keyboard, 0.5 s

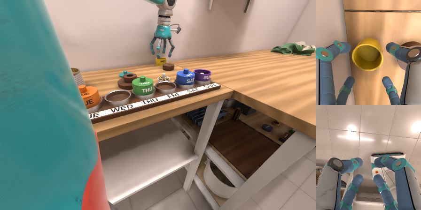R 501 71 -491, 0 100 1, -97 0 22, 30, tips 0 -22 123, 22 0 123, 0 21 123, -22 0 123. L 19 114 654, -6 99 12, 95 10 -31, 76, tips 0 45 123, 45 0 123, 0 -44 123, -45 0 123. Base. Head 54 34. Camera 174, 0 56 83, 100 0 0

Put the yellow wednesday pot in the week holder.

L> f8 w4 x6 thumb 0 -5 -1 index -5 0 0 middle 0 5 1 ring 6 0 0
